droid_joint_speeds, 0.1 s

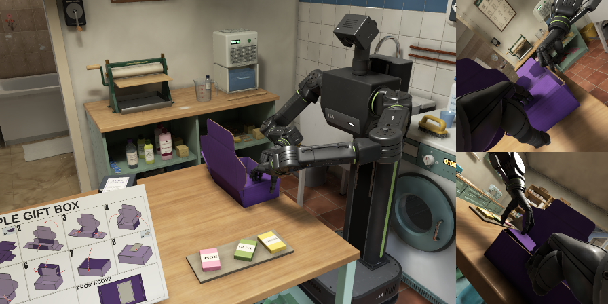R joints 33 29 -63 125 -15 -68 65, 489 3 60, 52 22 -83, 81 18 56, 0, tips 17 37 67, 14 41 105, 5 37 63, -8 34 56, -18 32 51. L joints 83 40 -92 74 132 -55 -71, 576 110 82, 5 -21 -98, -3 98 -22, 64, tips 13 -1 104, 18 -78 105, 3 -77 104, -10 -78 102, -23 -81 89. Torso joints 665. Base. Camera 1286 1137 765, -44 -80 -41, -87 49 -3

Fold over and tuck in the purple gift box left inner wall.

[0.00, -0.01, 0.00, 0.00, 0.00, -0.01, 0.00, 1.00, 0.000, 0.000, 0.000, 0.000, 0.000, 0.000, 0.000, 0.000, 0.000, 0.000, 0.000, 0.000, 0.000, 0.000, 0.000, 0.02, -0.21, -0.05, -0.07, -0.12, 0.06, 0.21, 0.32, 0.000, -0.016, 0.000, 0.000, 0.015, 0.001, 0.001, 0.022, 0.001, 0.000, 0.017, 0.000, 0.001, 0.041, 0.020, 0.000, 0.000, 0.000, 0.00]
